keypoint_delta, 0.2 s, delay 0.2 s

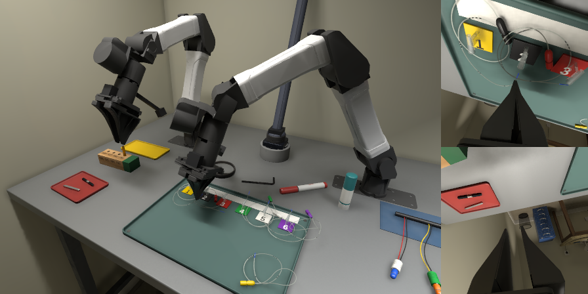R -264 283 599, -32 78 -54, 86 -1 -52, 19. L -58 391 499, -33 89 -32, 86 15 -49, 0. Camera 422, 0 46 89, 100 1 0

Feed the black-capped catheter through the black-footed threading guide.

R500500500504500498496500502 L503500502499499501499499501
